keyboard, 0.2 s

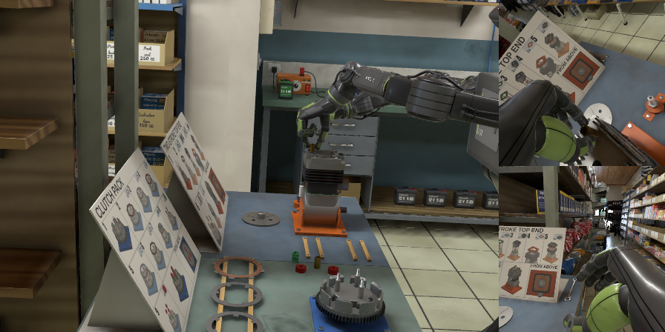R 216 397 1909, -48 62 -61, -85 -49 18, 47, tips 15 16 124, 21 78 126, 4 78 126, -13 78 122, -28 80 109. L 193 385 1623, 1 100 -1, 92 -1 -40, 4, tips 15 -34 125, 16 -61 125, 7 -43 74, -10 -40 66, -21 -39 60. Base. Camera 611, 1 27 96, 100 -5 0

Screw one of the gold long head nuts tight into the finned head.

L> w1 q1 x1 thumb 0 4 0 index 0 1 0
